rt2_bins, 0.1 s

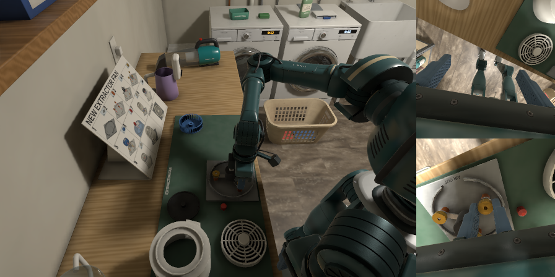R 398 -199 64, 0 1 -100, 35 94 1, 24. L 449 172 261, 0 0 -100, 0 -100 0, 110. Base. Camera 605 225 709, -17 -69 -70, -97 25 -2

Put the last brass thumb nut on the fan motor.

0 128 128 126 128 128 128 219 128 128 128 128 128 128 0 128 128 128
